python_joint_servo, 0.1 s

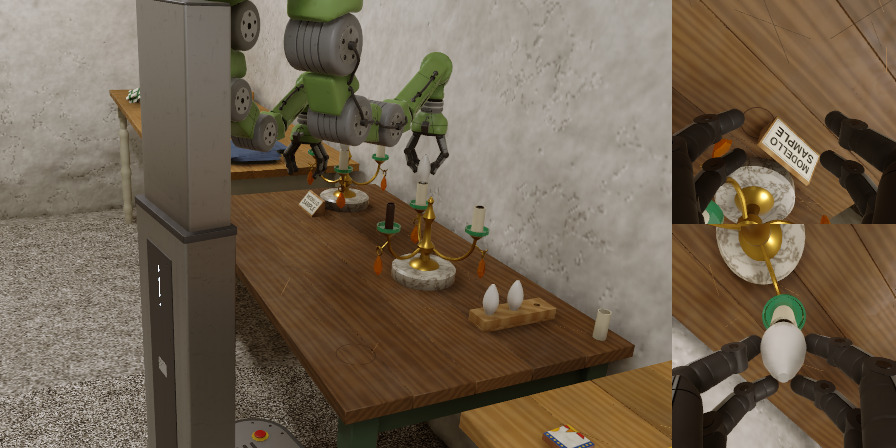R joints -24 26 40 47 118 151 11, 570 22 258, 0 0 -100, -65 76 0, 30, tips 18 -23 146, 18 23 146, -18 13 143, -18 -13 143. L joints 30 -6 47 70 58 -145 -29, 440 408 159, 0 0 -100, -55 83 0, 63, tips 19 40 147, 18 -39 146, -18 -40 147, -18 40 146. Torso joints 779. Base. Camera -631 -1264 722, 55 76 -34, 82 -57 5
right.servo_j([-0.419, 0.456, 0.699, 0.829, 2.056, 2.630, 0.199])
right.gripper.move(0.030)
right.move_thumb(0.018, -0.023, 0.146)
right.move_index(0.018, 0.023, 0.146)
right.move_middle(-0.018, 0.013, 0.143)
right.move_ring(-0.018, -0.013, 0.143)
left.servo_j([0.529, -0.110, 0.823, 1.227, 1.008, -2.528, -0.506])
left.gripper.move(0.063)
left.move_thumb(0.019, 0.040, 0.147)
left.move_index(0.018, -0.039, 0.146)
left.move_middle(-0.018, -0.040, 0.147)
left.move_ring(-0.018, 0.040, 0.146)
torso.move(0.779)
base.move(0.000, 0.000, 0.000)

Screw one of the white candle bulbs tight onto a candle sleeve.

right.servo_j([-0.405, 0.490, 0.602, 0.920, 1.998, 2.693, 0.615])
right.gripper.move(0.015)
right.move_thumb(0.018, -0.017, 0.144)
right.move_index(0.018, 0.013, 0.143)
left.gripper.move(0.064)
left.move_thumb(0.019, 0.039, 0.146)
left.move_index(0.018, -0.040, 0.146)
left.move_ring(-0.018, 0.039, 0.147)
